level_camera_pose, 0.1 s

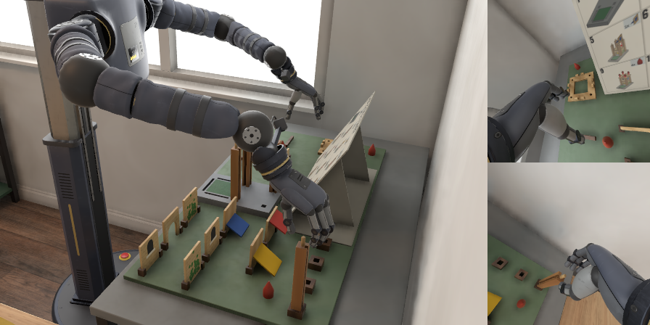R 125 561 755, 0 100 0, 93 0 -38, 33, tips 15 23 124, 21 71 125, 4 71 125, -13 72 122, -28 74 109. L 212 650 1518, 0 100 -1, -100 0 -9, 88, tips 15 5 125, 21 -97 127, 4 -99 125, -12 -100 122, -28 -100 105. Base. Camera 784, 1 48 88, 100 -2 0
R531640439500600500593500462033t500500500i500500500m500500500r500500500l500500500 L553662629500600499400500491088t500500500i500500500m500500500r500500500l500500500 B500500500

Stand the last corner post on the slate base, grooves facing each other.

R531642439500600500593500462033 L553662629500600499400500491089i500496498m500499500r500499500l500499500
